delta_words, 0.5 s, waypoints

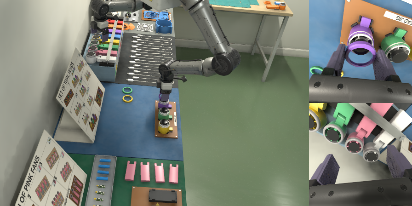R -230 935 1690, -5 100 6, 67 7 -74, 94. L 149 1091 1383, 0 100 0, 9 0 -100, 56. Base. Camera 1182, 6 64 77, 100 -9 0

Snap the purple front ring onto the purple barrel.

R right 0 L right 4 down 5 tipaway 0 close 10 B500500500
